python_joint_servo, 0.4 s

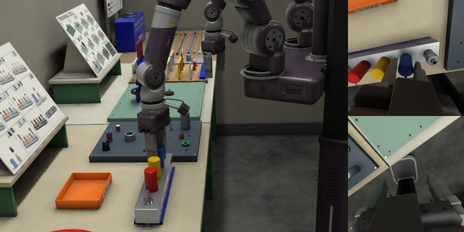R joints -20 11 30 113 0 26 20, 351 -80 155, 0 0 -100, 0 -100 0, 94. L joints 56 26 36 97 0 22 -54, 259 487 78, 0 0 -100, 4 -100 0, 40. Torso joints 803. Base. Camera -443 1526 648, 49 -80 -35, -86 -50 -6
right.servo_j([-0.354, 0.193, 0.522, 1.975, -0.001, 0.453, 0.355])
right.gripper.move(0.094)
left.servo_j([0.981, 0.456, 0.623, 1.685, -0.006, 0.382, -0.935])
left.gripper.move(0.040)
torso.move(0.803)
base.move(0.000, 0.000, 0.000)

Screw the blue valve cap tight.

left.servo_j([0.986, 0.456, 0.624, 1.686, 0.006, 0.379, -0.109])
